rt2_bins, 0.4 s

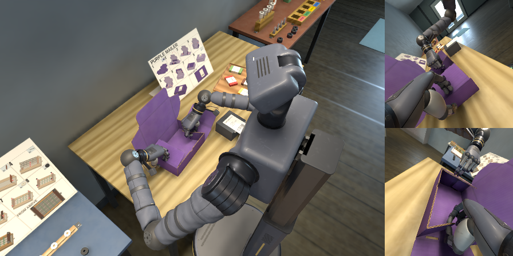R 426 -165 38, -6 9 -99, 28 96 7, 0, tips 14 33 108, 20 50 106, 7 45 62, -10 43 56, -22 42 51. L 441 68 92, -4 -16 -99, 14 98 -17, 30, tips 15 -24 124, 23 -70 126, 6 -68 125, -10 -40 66, -22 -39 60. Base. Camera -32 545 1161, 34 -53 -78, -85 -53 0

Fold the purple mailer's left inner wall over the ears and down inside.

0 128 128 126 128 128 128 255 123 128 128 128 127 127 128 128 128 128 128 128 128 128 128 128 120 129 107 121 139 150 128 128 128 128 128 128 128 127 127 128 128 128 128 128 128 128 128 128
